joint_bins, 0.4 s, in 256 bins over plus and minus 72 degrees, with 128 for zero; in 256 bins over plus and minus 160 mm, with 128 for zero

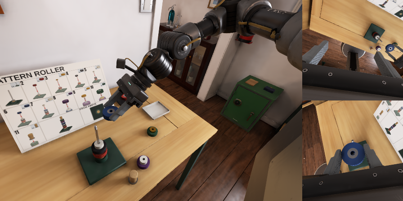R joints 94 46 -118 120 -18 -7 -96, 500 -117 252, 26 69 -67, 94 -35 0, 51. L joints 136 8 -128 77 -74 50 151, 570 157 513, 0 0 -100, 0 -100 0, 110. Torso joints 847. Camera 205 89 582, 45 -64 -62, -76 -64 11

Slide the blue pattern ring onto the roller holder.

126 113 131 120 124 124 136 96 128 128 128 128 128 128 129 255 128
